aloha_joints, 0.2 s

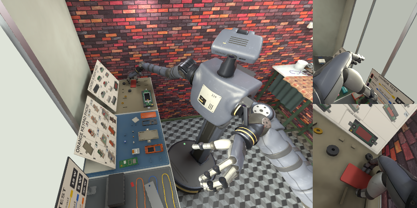R joints -24 46 61 54 67 -56 -43, 196 -806 865, 1 -1 -100, 84 -53 1, 51, tips 15 9 124, 24 75 126, 6 76 125, -10 41 62, -21 40 56. L joints 73 68 -33 143 -142 88 -60, 483 246 1408, 80 -46 -38, -58 -73 -35, 96, tips 15 12 123, 21 -106 124, 4 -106 125, -13 -107 122, -28 -104 102. Torso joints 799. Base. Camera 678 314 1805, -40 -57 -72, -83 56 1
[1.276, 1.182, -0.578, 2.504, -2.470, 1.540, -1.042, 1.00, 0.015, 0.012, 0.123, 0.021, -0.106, 0.124, 0.004, -0.106, 0.125, -0.013, -0.107, 0.122, -0.028, -0.104, 0.102, -0.416, 0.796, 1.071, 0.936, 1.163, -0.977, -0.755, 0.53, 0.015, 0.009, 0.124, 0.024, 0.075, 0.126, 0.006, 0.076, 0.125, -0.010, 0.041, 0.062, -0.021, 0.040, 0.056, 0.799, 0.000, 0.000, 0.000]

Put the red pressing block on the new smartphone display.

[1.275, 1.184, -0.577, 2.505, -2.468, 1.539, -1.042, 1.00, 0.015, 0.012, 0.123, 0.021, -0.106, 0.124, 0.004, -0.106, 0.125, -0.013, -0.107, 0.122, -0.028, -0.104, 0.102, -0.426, 0.792, 1.080, 0.955, 1.162, -0.982, -0.743, 0.38, 0.016, 0.019, 0.124, 0.024, 0.070, 0.125, 0.006, 0.072, 0.124, -0.010, 0.041, 0.059, -0.020, 0.040, 0.054, 0.799, 0.000, 0.000, 0.000]
